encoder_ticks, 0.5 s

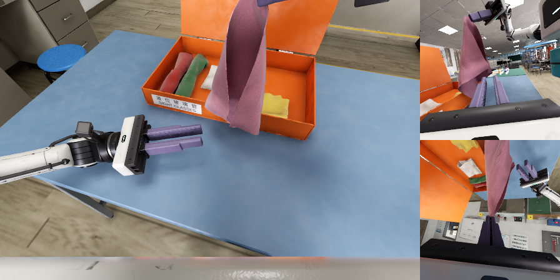R joints 131 64 -96 136 -95 45 -135, 435 -75 366, 66 61 -44, -68 73 0, 2. L joints 52 56 -89 103 11 47 -135, 390 29 123, 5 -99 16, -100 -5 0, 20. Torso joints 302. Base. Head 0 55. Camera 142 0 460, 57 0 -82, 0 -100 0
3540,2779,953,3597,966,2564,512,2,2644,2688,1038,3220,2179,2586,510,20,302,0,0,2048,2047,2673

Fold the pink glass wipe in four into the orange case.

3539,2779,953,3597,967,2563,510,0,2647,2633,1053,3223,2177,2521,516,20,302,0,0,2048,2048,2673
